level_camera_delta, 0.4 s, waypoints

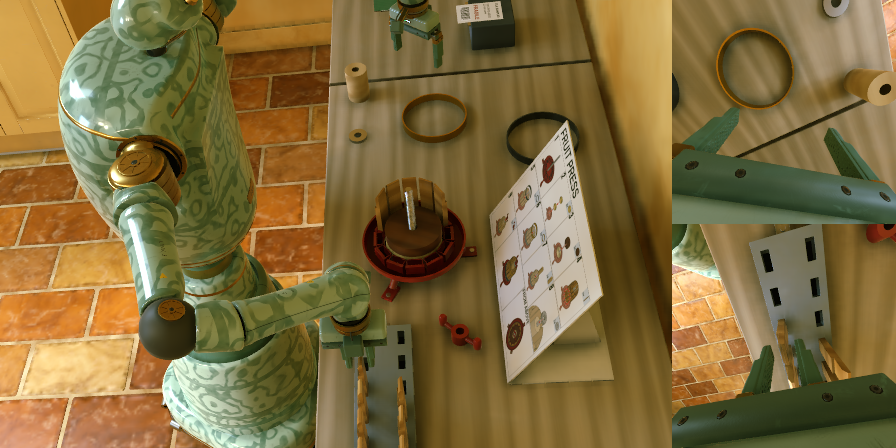R -142 1362 896, 0 100 1, 100 0 -2, 28. L 11 1337 1714, 0 100 0, -74 0 67, 110. Base. Camera 1489, -10 74 67, 99 13 0

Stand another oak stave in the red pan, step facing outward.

R500518500500500500500 L500500500
